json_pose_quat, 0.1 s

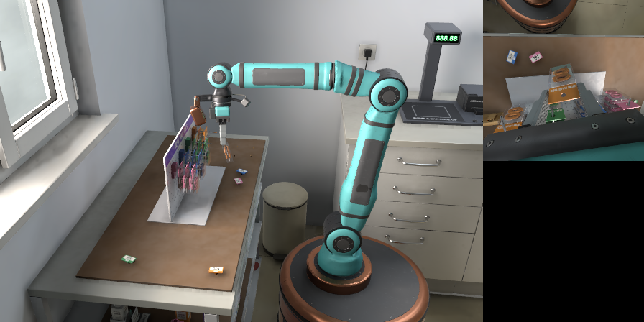R 503 91 1042, -5 19 -98, -31 93 20, 49. Camera 76 1535 1768, 21 -85 -48, -97 -24 -1
{"arm": {"position": [0.503, 0.091, 1.042], "rotation": [0.011, 0.156, -0.983, -0.098], "gripper": 0.049}}

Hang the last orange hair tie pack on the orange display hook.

{"arm": {"position": [0.520, 0.018, 1.023], "rotation": [-0.074, 0.078, -0.994, -0.034], "gripper": 0.047}}
